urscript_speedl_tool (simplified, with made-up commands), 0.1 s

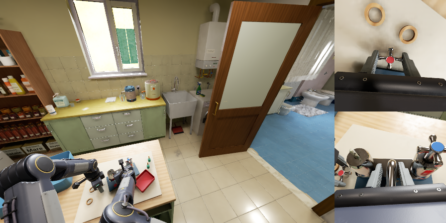R -321 746 462, -53 61 59, 74 0 67, 34. L -437 796 383, 0 100 0, -66 0 75, 49. Base. Camera 823, 0 50 86, 100 0 0

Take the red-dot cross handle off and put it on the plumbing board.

right: speedl(in_tool([0.000, 0.000, 0.000, 0.00, 0.00, 0.00]), a=5)
right: rq_move(176)
left: speedl(in_tool([0.000, 0.000, 0.000, 0.00, 0.00, 0.00]), a=5)
left: rq_move(109)
set_base([0.000, 0.000, 0.00])
